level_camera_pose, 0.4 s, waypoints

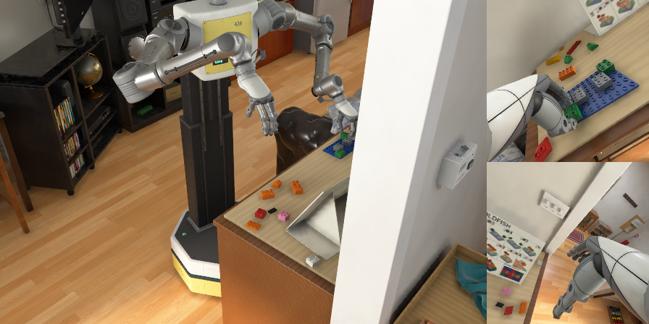R 44 731 1275, 0 100 0, 53 0 -85, 104, tips 9 -10 133, 25 112 135, 7 113 135, -11 113 131. L 444 1143 1871, 1 100 -1, -71 1 71, 25, tips 15 -30 134, 25 -72 135, 7 -72 135, -11 -46 60. Base. Camera 1187, -1 57 82, 100 2 0
R511683569500600500553500415104t500500500i500500500m500500500r500500500 L611786718501600499429501571025t500500500i500500500m500500500r500500500 B500500500

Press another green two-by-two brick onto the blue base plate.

L611787718501600499429501571011t503467487i498517494m499517493r500501501
